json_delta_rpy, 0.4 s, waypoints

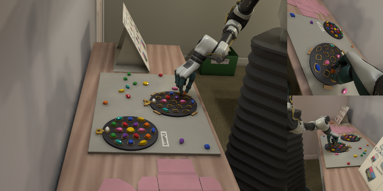R 243 -340 857, 0 -1 -100, 97 -25 1, 4, tips 15 33 125, 15 60 126, 7 44 68, -10 41 61, -21 40 54. Base. Camera 1304 328 1510, -67 -57 -49, -67 74 6

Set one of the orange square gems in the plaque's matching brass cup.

{"arm": {"position": {"x": -5.3, "y": 12.4, "z": -10.3}, "rotation": {"roll": 0.2, "pitch": 0.2, "yaw": -0.3}, "grip": 0.00, "thumb": {"thumb_x": 0.1, "thumb_y": 7.7, "thumb_z": -2.3}, "index": {"index_x": 0.6, "index_y": -6.3, "index_z": -2.4}, "middle": {"middle_x": -0.1, "middle_y": -0.2, "middle_z": 0.1}, "ring": {"ring_x": -0.1, "ring_y": 0.2, "ring_z": -0.2}, "little": {"little_x": 0.4, "little_y": 0.0, "little_z": -0.1}}, "base": {"forward": 0.1, "left": 0.1, "turn_left": 0.0}}
